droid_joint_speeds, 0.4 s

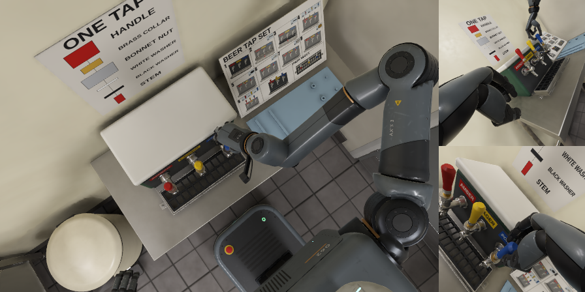R joints 91 69 -127 135 13 -50 109, 459 -113 1058, 1 -1 -100, 97 23 1, 26, tips 17 25 124, 25 68 125, 6 68 125, -13 40 66. L joints -40 41 9 92 -49 58 69, 330 371 977, 37 -39 -84, -60 59 -54, 22, tips 17 -27 123, 25 -66 124, 6 -66 125, -14 -66 121. Torso joints 843. Base. Camera 316 44 2107, 15 -12 -98, -64 -76 0

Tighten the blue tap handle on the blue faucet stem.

[0.47, -0.03, -0.50, -0.55, -0.04, 1.99, -1.52, 0.73, 0.000, 0.000, 0.000, 0.000, 0.000, 0.000, 0.000, 0.000, 0.000, 0.000, 0.000, 0.002, 0.00, 0.00, 0.00, -0.01, 0.00, 0.00, 0.00, 0.77, 0.000, 0.000, 0.000, 0.000, 0.000, 0.000, 0.000, 0.000, 0.000, 0.000, 0.000, 0.000, 0.000, 0.000, 0.000, 0.000]
